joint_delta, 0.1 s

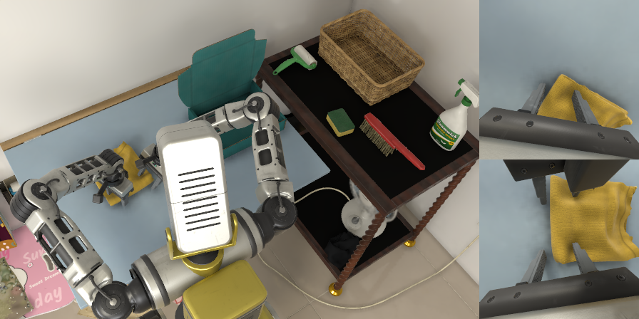R joints 106 27 -127 101 -78 36 -45, 467 -49 23, 15 37 -92, 92 29 27, 52. L joints 109 14 -128 93 -74 56 1, 458 61 19, 6 0 -100, 92 38 6, 52. Torso joints 319. Base. Camera -394 256 1460, 45 -35 -82, -53 -85 7

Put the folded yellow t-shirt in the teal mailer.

R495498501494501499496497 L495499501489506506490497 B500500500
